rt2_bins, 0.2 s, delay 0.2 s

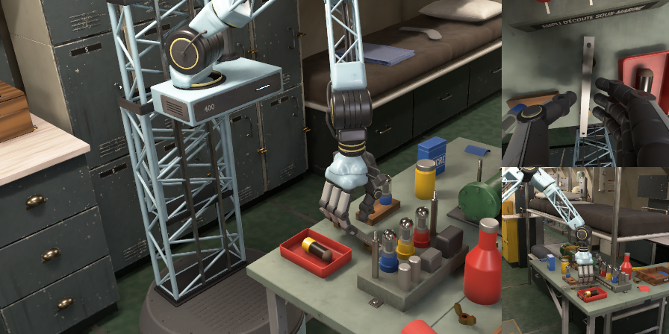R 689 -37 55, 1 0 -100, -19 -98 -1, 30, tips 0 -28 176, 30 26 178, 0 25 178, -30 26 178. Camera 1500 -962 826, -70 55 -45, 65 76 -9

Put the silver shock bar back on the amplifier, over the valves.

0 128 128 124 128 128 128 205 128 128 128 128 128 128 128 128 128 128 128 128
